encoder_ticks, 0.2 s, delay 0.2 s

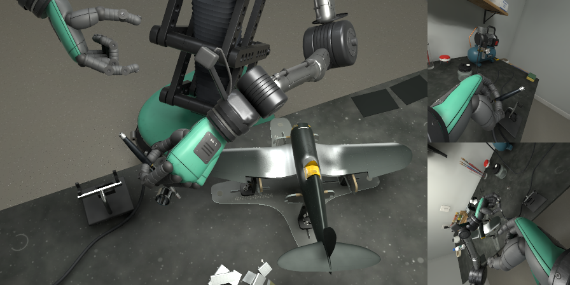R joints 82 37 -63 97 -72 57 -95, 501 68 271, -45 88 -17, 71 24 -66, 40, tips 15 9 124, 15 84 125, 6 44 74, -10 40 66, -21 39 60. L joints 39 29 -12 97 56 -57 40, 645 150 163, 19 -77 -61, -98 -16 -10, 0, tips 16 -36 105, 19 -55 107, 6 -45 63, -11 -42 56, -22 -42 51. Torso joints 202. Camera 924 389 748, -52 -22 -83, -39 92 0
2984,2470,1327,3155,1228,2696,971,40,15,9,124,15,84,125,6,44,74,-10,40,66,-21,39,60,2494,2373,1914,3149,2688,1398,2504,0,16,-36,105,19,-55,107,6,-45,63,-11,-42,56,-22,-42,51,202

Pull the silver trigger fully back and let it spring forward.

2852,2384,1381,2971,1349,2660,810,40,15,9,124,15,84,125,6,44,74,-10,40,66,-21,39,60,2412,2364,1966,3198,2816,1451,2417,0,20,-55,94,23,-36,94,6,-45,63,-10,-42,56,-22,-42,51,202
